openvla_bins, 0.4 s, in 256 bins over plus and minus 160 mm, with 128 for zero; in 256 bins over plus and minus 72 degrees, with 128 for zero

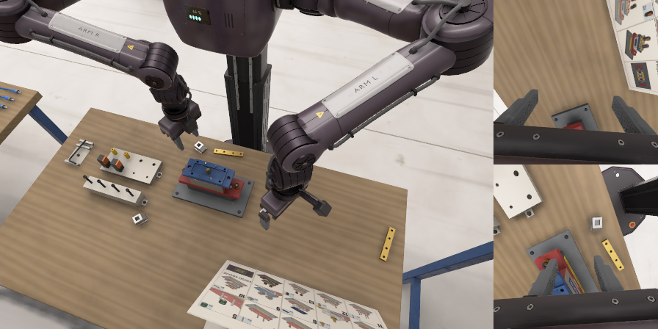R -176 -76 854, 3 49 87, 62 -69 37, 52. L 86 110 712, 3 49 87, -71 63 -33, 108. Base. Camera 857, -3 -49 -87

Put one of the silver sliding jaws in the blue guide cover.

131 118 191 128 128 129 111 204 140 127 128 124 120 250 128 128 128
